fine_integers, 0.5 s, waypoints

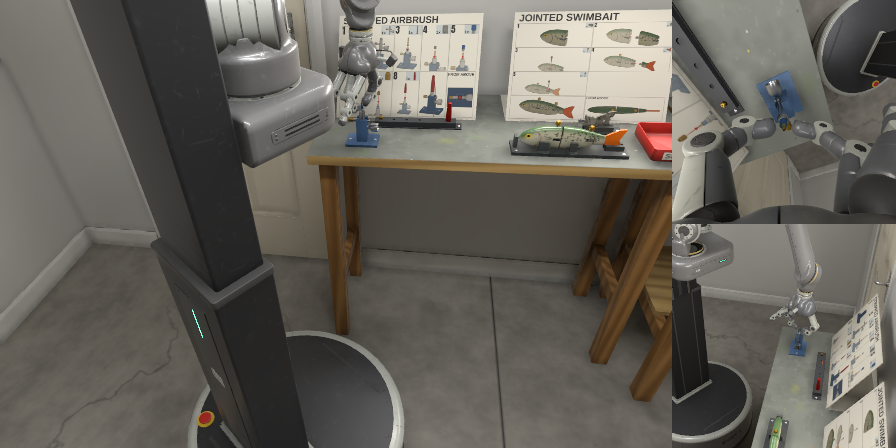R 509 210 927, -4 0 -100, -99 -16 4, 19, tips 0 -22 158, 30 124 157, 0 20 160, -30 124 157. Base. Camera -343 -645 1471, 51 60 -62, 73 -68 -7
50876,21019,92688,23723,-20148,-454,1888,0,-2229,15753,3034,12408,15695,0,1989,15970,-3034,12413,15719,0,0,0

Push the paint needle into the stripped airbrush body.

53948,19553,95609,23648,-20106,-562,1489,0,-2029,15753,3034,12411,15682,0,1790,15921,-3034,12427,15705,20,3,3
